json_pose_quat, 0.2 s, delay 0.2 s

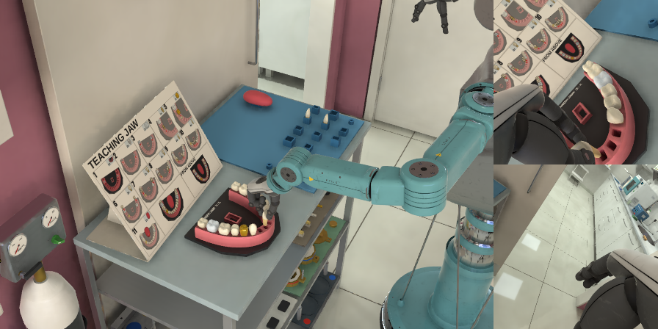R 400 -330 272, 0 0 -100, 98 -20 0, 96, tips 15 -12 123, 21 106 124, 4 106 125. L 428 576 97, -8 1 -100, -100 1 8, 2, tips 15 -33 125, 16 -56 125, 6 -45 65. Base. Camera -174 1494 1133, 45 -63 -63, -81 -59 1
{"right": {"position": [0.400, -0.330, 0.272], "rotation": [0.000, 0.774, 0.633, 0.000], "gripper": 0.096, "thumb": [0.015, -0.012, 0.123], "index": [0.021, 0.106, 0.124], "middle": [0.004, 0.106, 0.125]}, "left": {"position": [0.428, 0.576, 0.097], "rotation": [0.027, 0.703, -0.710, -0.032], "gripper": 0.002, "thumb": [0.015, -0.033, 0.125], "index": [0.016, -0.056, 0.125], "middle": [0.006, -0.045, 0.065]}, "base": [0.000, 0.000, 0.000]}

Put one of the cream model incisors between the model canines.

{"left": {"position": [0.429, 0.575, 0.069], "rotation": [0.026, 0.703, -0.710, -0.031], "gripper": 0.000, "thumb": [0.016, -0.040, 0.122], "index": [0.017, -0.050, 0.123]}}
